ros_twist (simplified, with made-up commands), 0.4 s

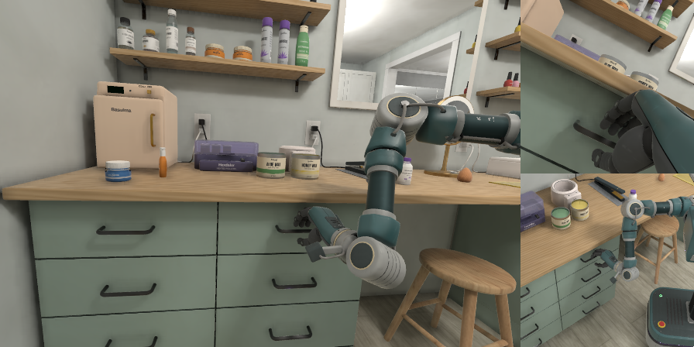R 554 37 679, 71 -36 -61, 44 -45 78, 28, tips 15 25 125, 21 68 125, 4 68 125, -12 69 122, -27 71 109. Camera 304 557 915, 59 -79 -16, -80 -60 5

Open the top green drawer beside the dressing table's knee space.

twist: {linear: {x: 0.044, y: -0.044, z: -0.030}, angular: {x: -0.08, y: -0.08, z: 0.02}}
gripper: {position: 0.014}
thumb: {thumb_x: 0.003, thumb_y: 0.030, thumb_z: -0.007}
index: {index_x: 0.000, index_y: -0.017, index_z: -0.001}
middle: {middle_x: 0.000, middle_y: -0.009, middle_z: -0.003}
ring: {ring_x: 0.000, ring_y: -0.007, ring_z: 0.000}
little: {little_x: 0.000, little_y: -0.011, little_z: 0.000}
